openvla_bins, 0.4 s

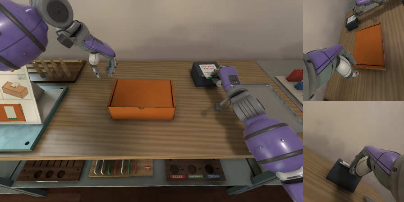R 277 -107 608, -4 -16 99, -4 -99 -16, 1, tips 15 40 123, 21 55 125, 4 56 125, -12 53 122. L -170 -98 496, -19 67 71, -82 29 -50, 21, tips 15 -29 124, 21 -65 125, 4 -65 125, -13 -65 121. Base. Head 0 48. Camera 1300, 0 -67 -74

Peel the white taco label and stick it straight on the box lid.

128 114 110 130 128 128 0 127 127 128 128 128 128 128 128 128 128 127 127 128 128 128 128 128 128 56 128 128 128 128 128 128 128 128 128 128 128 128 128 128 128 128 128
